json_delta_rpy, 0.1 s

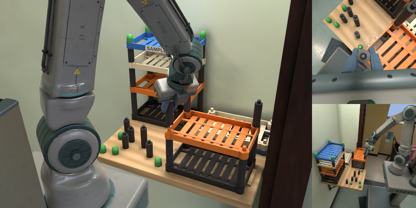R 380 -102 995, 36 35 -87, 70 -72 0, 22. Base. Camera -438 -396 1473, 81 33 -47, 37 -93 -3

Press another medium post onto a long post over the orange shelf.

{"arm": {"position": {"x": 0.4, "y": -0.5, "z": -5.0}, "grip": 0.00}}
